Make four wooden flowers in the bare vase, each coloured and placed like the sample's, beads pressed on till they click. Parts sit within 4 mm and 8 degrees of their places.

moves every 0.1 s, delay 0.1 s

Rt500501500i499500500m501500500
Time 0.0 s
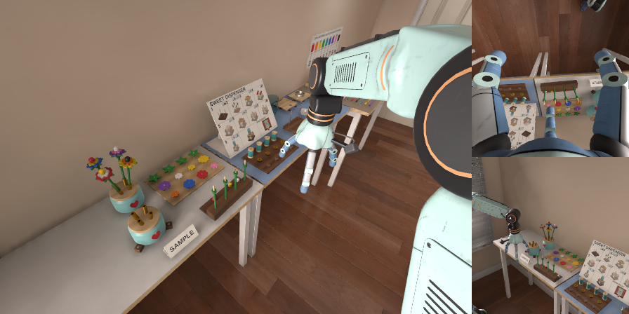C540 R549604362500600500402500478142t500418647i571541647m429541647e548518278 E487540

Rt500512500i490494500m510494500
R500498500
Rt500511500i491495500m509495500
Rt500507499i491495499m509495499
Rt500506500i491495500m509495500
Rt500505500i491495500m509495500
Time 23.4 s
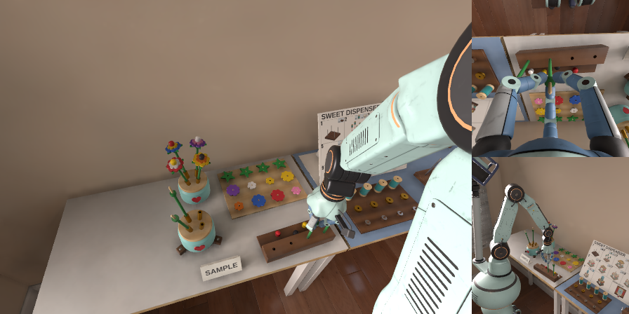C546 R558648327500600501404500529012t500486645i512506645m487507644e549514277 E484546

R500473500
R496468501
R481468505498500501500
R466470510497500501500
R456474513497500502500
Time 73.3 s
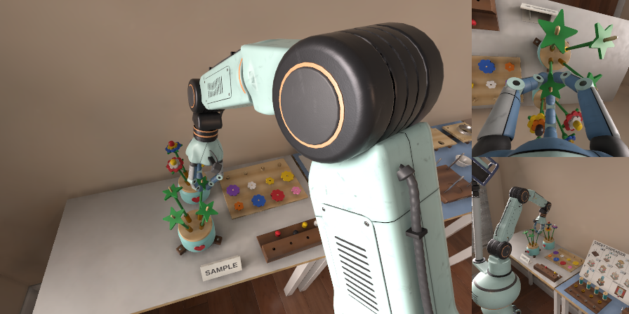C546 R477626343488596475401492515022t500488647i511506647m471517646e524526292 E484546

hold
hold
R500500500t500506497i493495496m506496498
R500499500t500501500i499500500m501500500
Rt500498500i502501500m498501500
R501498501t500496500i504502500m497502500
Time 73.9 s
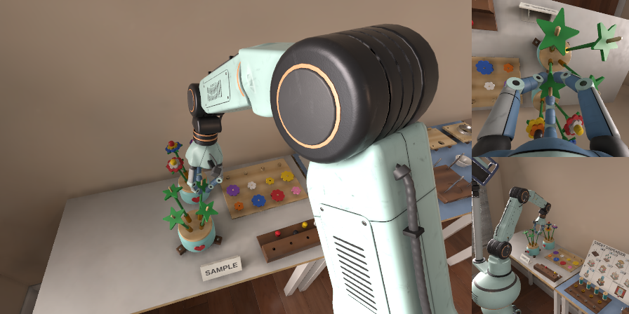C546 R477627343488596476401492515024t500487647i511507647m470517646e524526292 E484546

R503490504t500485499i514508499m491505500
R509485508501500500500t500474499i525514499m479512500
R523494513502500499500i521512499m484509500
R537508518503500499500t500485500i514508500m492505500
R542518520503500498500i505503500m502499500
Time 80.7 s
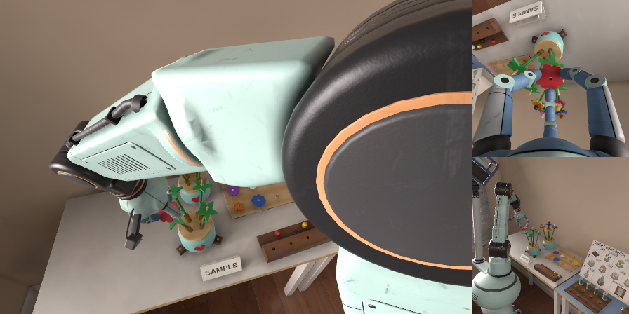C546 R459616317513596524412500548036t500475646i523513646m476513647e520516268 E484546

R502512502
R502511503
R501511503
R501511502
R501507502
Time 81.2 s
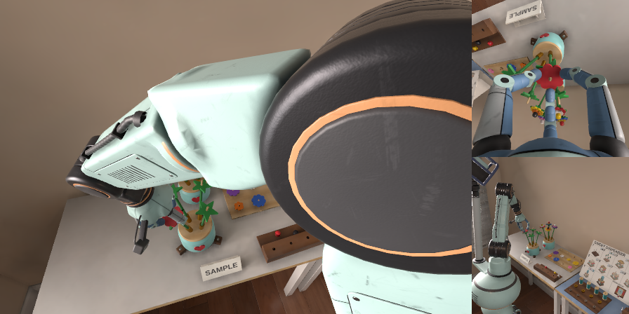C546 R460623318513596524412500548036t500475646i523513646m476513647e518517270 E484546

hold
R500501500
hold
Rt500510496i485492494
R500500500t500504497i491496496m509496495
Rt500493499i503502499m497502498
Rt500485500i511507500m489507499
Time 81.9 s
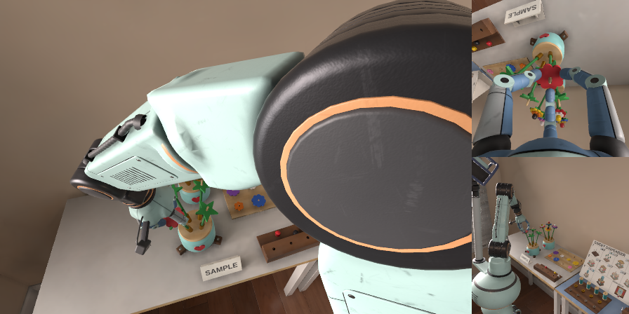C546 R460624319513596524412500548036t500475646i523513647m476513647e518518270 E484546

R500498499t500484501i513509500m487508500
R501488498t500489501i511507501m489507501
R505478499m495503501
R521476507499500500500t500499500i502501500
R538481516498500501500
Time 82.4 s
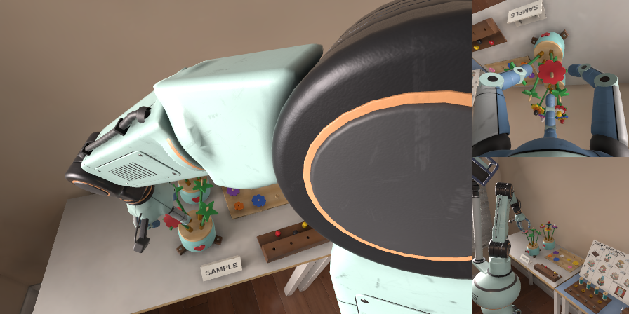C546 R461619318513596524412500548066t500459646i535521647m464520646e521516269 E484546

R547488523497500501500
R547494525497500501500
R546500526497501502500
R546505527496501502500
R546510527496500501500
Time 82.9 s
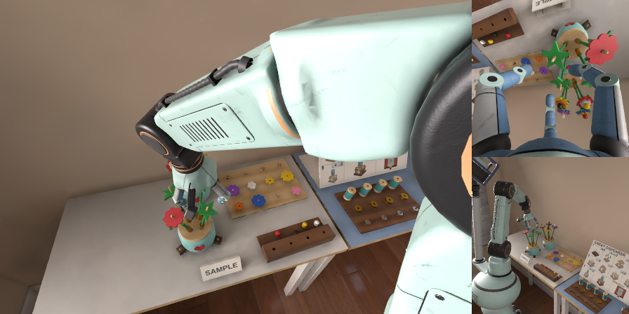C546 R484613330510598519412499548067t500459646i536521646m464521647e535512266 E484546

R544514528497500501500
R540520528497500502500
R537526528496500502500
R534532528496500501500
R529535527497501501500
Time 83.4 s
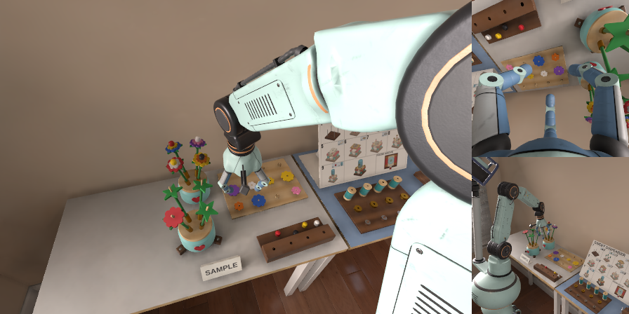C546 R507623345505599511412499548067t500459646i536521646m464521647e537513273 E484546

R524539525497501502500
R520544523497500502500
R515548522497500502500
R510548520498500501500
R506550517498500501500
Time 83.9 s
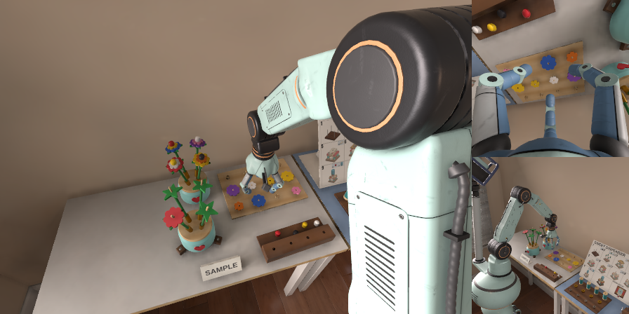C546 R521648359501600503412500548067t500459646i536521646m464521647e535527298 E484546

R503550515498500501500
R500541511499500501500
R499531507
R499517503
hold
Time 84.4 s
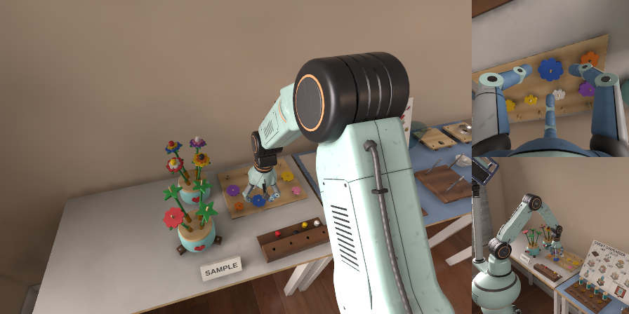C546 R522669365500600500412500548067t500459646i536521646m464521647e533539311 E484546

hold
R500500499
hold
hold
R500507499t500512500i490494500m511494500
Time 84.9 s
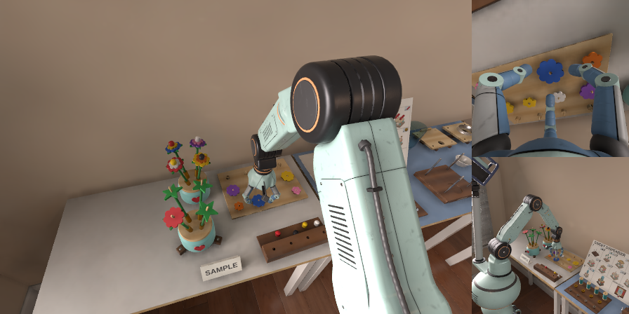C546 R522670365500600501412499548067t500459646i536521646m464521647e533539311 E484546

R499513499
R499513499t500512500i490494500m511494500
R500508499t500510500i490494500m509495500
R500504499t500503499i496498499m505497498
Rt500505498i493496497m507496497
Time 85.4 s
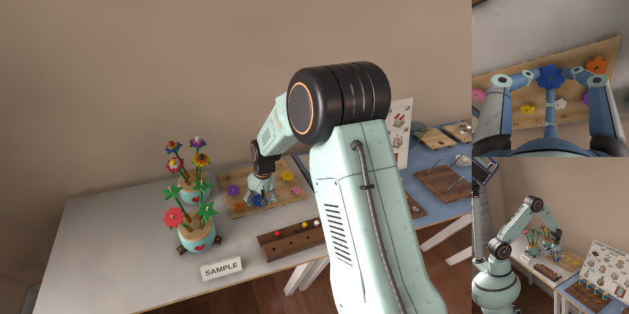C546 R521675365500600501413499548039t500473647i524514647m475514647e533542314 E484546

Rt500507498i492495497m510494497
Ri492495497m510494496
Rt500507498i490495497m511494496
Rt500508497i489494496m512493495
Ri488493496m514492495
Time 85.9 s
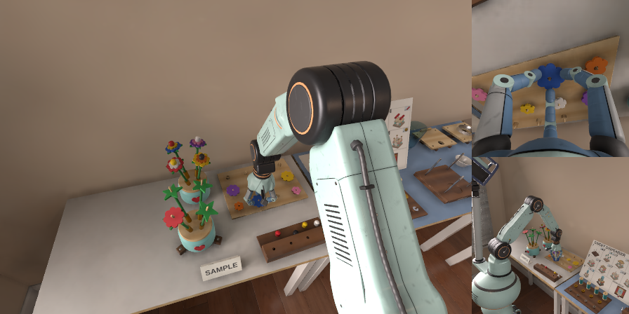C546 R521675365500600501412499548037t500475646i523513646m476514646e532542314 E484546

Rt500509497i487493495m515492494
Rt500510496i486492494m516491493
R501501500
R501492500
R500480500
R496464499499498499500
R492453498499497498500
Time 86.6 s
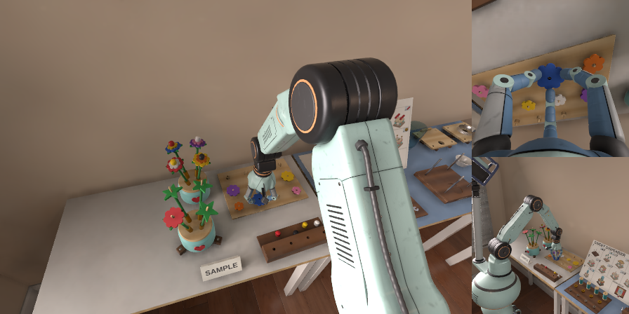C546 R522671364500600501413499548036t500475646i523513646m476513647e533539311 E484546

R487449497498496498500
R482450495498496497500
R476452495498496497500
R471454494497495497500
R467457493497494496500
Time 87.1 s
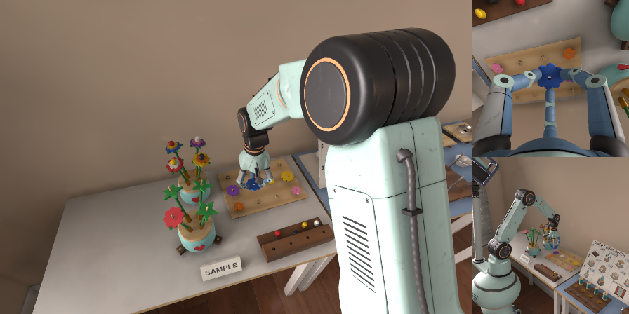C546 R513644363504600499409504542036t500475646i523513646m476513647e532528298 E484546

R465460492497494496500
R462463491496495496500
R460466491496495497500
R458469491497494497500
R456471490497494497500
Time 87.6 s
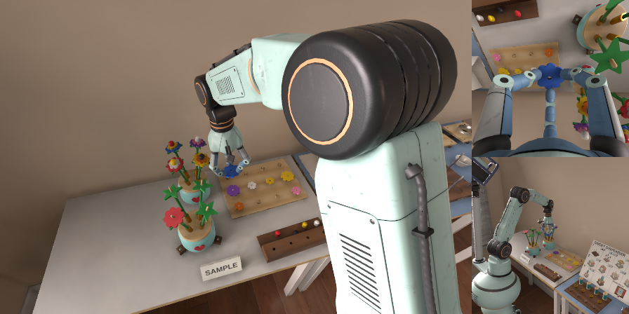C546 R492620357512599494406513531036t500475646i523514646m477513647e524526292 E484546

R454474489496494497500
R452477488496495497500
R451481488497495497500
R450484487497496498500
R449492485497496498500
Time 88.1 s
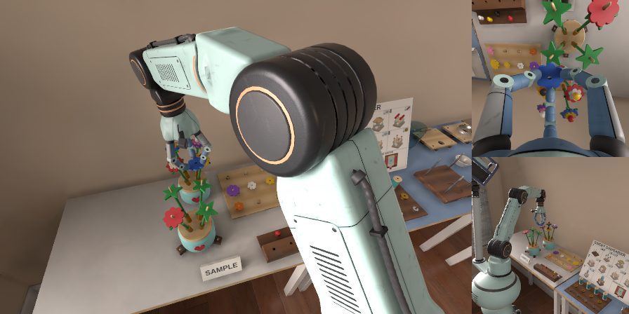C546 R469608352519598490404520521036t500475646i523514646m477513647e513531293 E484546

R452502485498496498500
R470515489
R489523493499499500500
R499516497
hold
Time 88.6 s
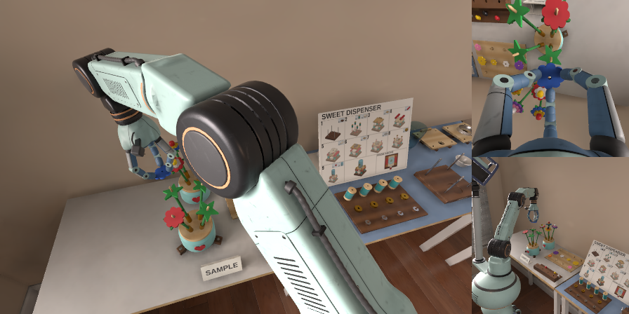C546 R450612345522597488404524515036t500475646i523514646m477513647e500541294 E484546

R500501500
hold
R501501499
R504508494
R506515489
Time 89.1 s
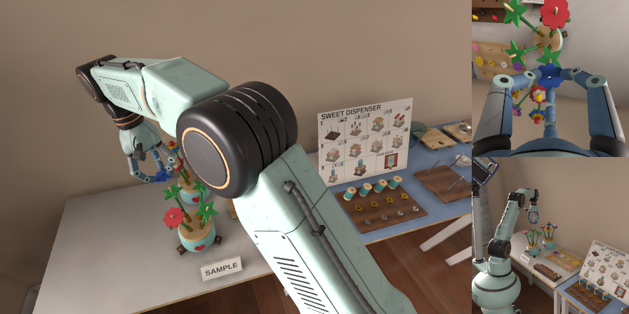C546 R450612345522597488404524515036t500475646i523514646m477513647e500540294 E484546

R506516490501500500500
R504513495
R503511498
R503510499
R503511499
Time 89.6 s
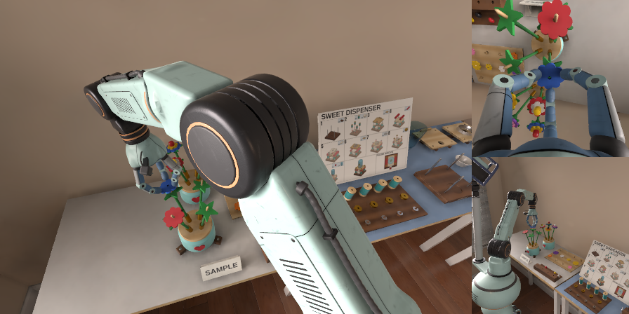C546 R453620341522597489404523515036t500475646i523514646m477513647e502537292 E484546

R503512498
R501508499
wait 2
Rt500508497i489493495m513493495
R500500500t500499499i498498498m503499498
Rt500488501i509504500m492505500
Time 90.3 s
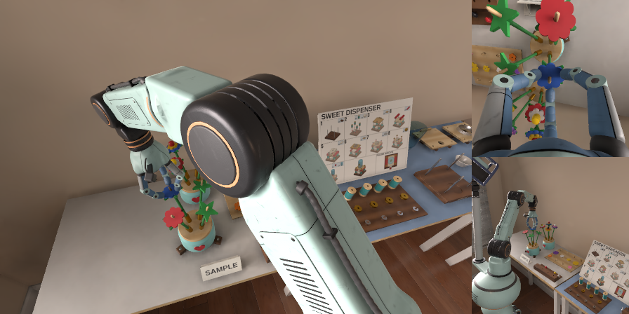C546 R454624340522597489404523515036t500475646i523514646m477513647e502537293 E484546

R500498501t500485500i513507500m488508500
R499487503t500485501i513508501m486508501
R502476505500500501500t500493500m492505500
R519476511i503502500m497502500
R538481517501501501500
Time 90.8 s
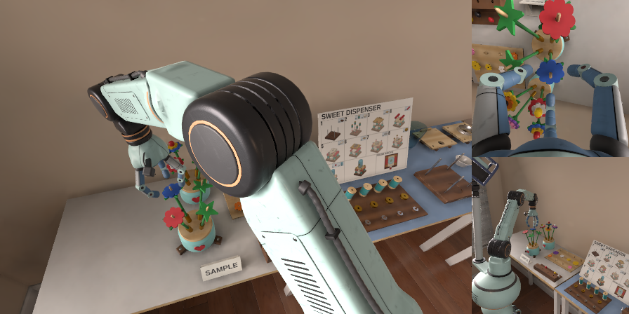C546 R454619342521597489404523515065t500459647i535520646m465520647e503536292 E484546

R548489520502501502500
R552496520502501502500
R552502519501501502500
R551505519501502502500
R551508520502502502500
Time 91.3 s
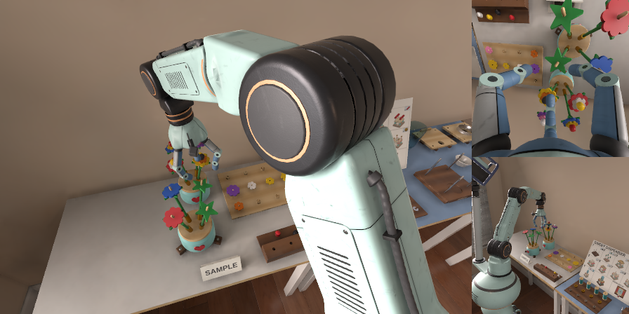C546 R478614352517598491403519517066t500459646i536521646m465521646e518527291 E484546

R550510519502502502500
R550512519502502502500
R549513520503501502500
R549515521503501503500
R547518520502502503500
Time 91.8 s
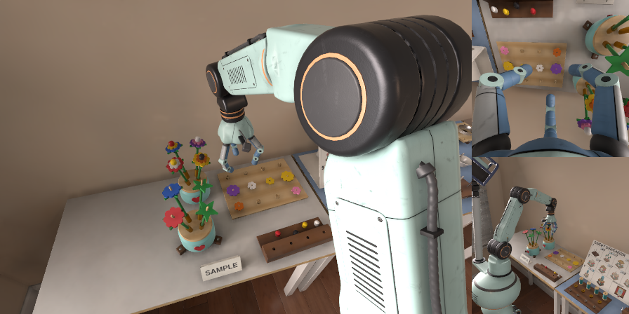C546 R506620362512599494403513521066t500459646i536521646m465521646e530524292 E484546

R547521521502502502500
R545522521502502502500
R544525521502502502500
R542528522502502503500
R539531523502501503500
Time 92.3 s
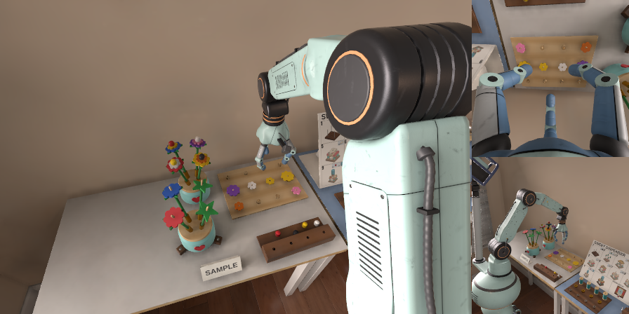C546 R531631374506600497403507525066t500459646i536521646m465521646e539528300 E484546

R536534523502502502500
R532538522502502502500
R526542522502501502500
R519546522502501501500
R512547521502501501500
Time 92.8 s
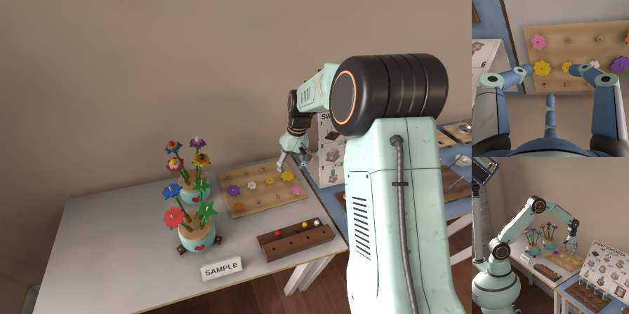C546 R550651386501600499404501528066t500459646i536521646m465521646e547540314 E484546

R505541515
R501532509
R498517504
R499506501501500500500
hold
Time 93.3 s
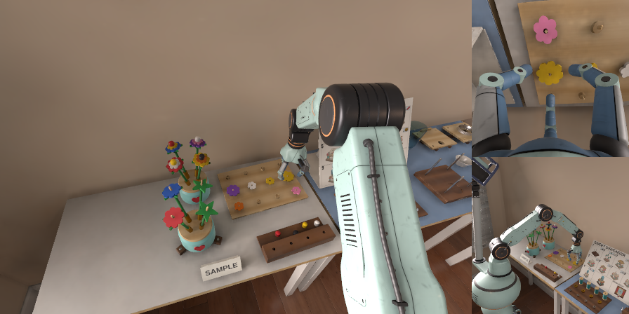C546 R553670393500600500404500529066t500459646i536521646m465521646e549554324 E484546

hold
R500506501t500506500i495497500m505497500
R500511501500501500500t500512500i490494500m510494500
R500511501t500512500m510494500
R500507501t500512500i490494500m510494500
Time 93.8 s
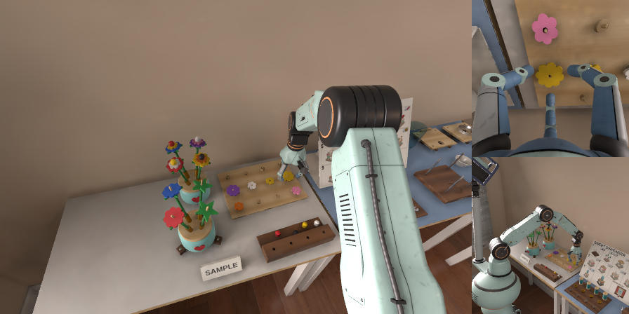C546 R553673393500600501404500529057t500464647i532519646m468519647e549556325 E484546

R500504500t500501500i499499500m502499500
Rt500505498i494496498m506496498
Rt500506498i492495497m509495497
Rt500508498i491495497m510494497
Rt500506498i491495497
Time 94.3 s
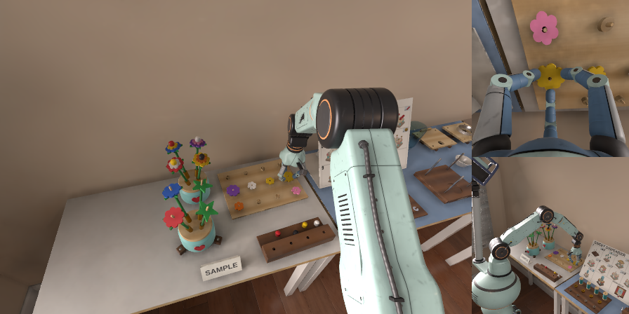C546 R553675394500600501404500530037t500475646i524513646m477514646e549557326 E484546

Rt500507498i490495497m511494496
Rt500508497i489494496m512493495
Rt500509497i488493495m513492494
Ri487493495m514492494
R500500500
R500492499
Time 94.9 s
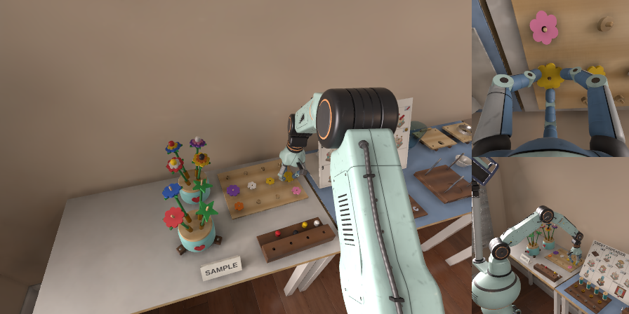C546 R553674394500600501404500530036t500475646i523513646m476513646e549557326 E484546

R499482496
R492473485501499501500
R484468474501499502500
R478466470501499502500
R475467469501498503500
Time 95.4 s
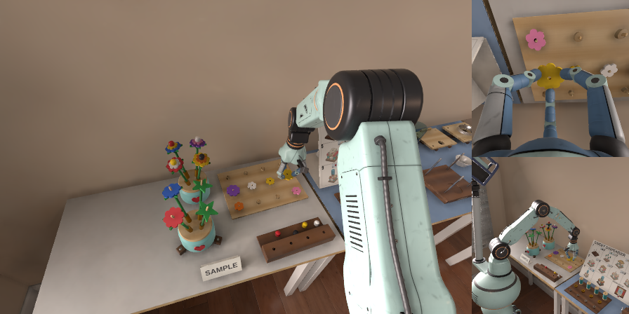C546 R549662386498600503404498529036t500475646i523513646m476513646e548546319 E484546

R473469469501498503500
R472470469501498503500
R471470469500497503500
R470470470501497504500
R469470470501498504500
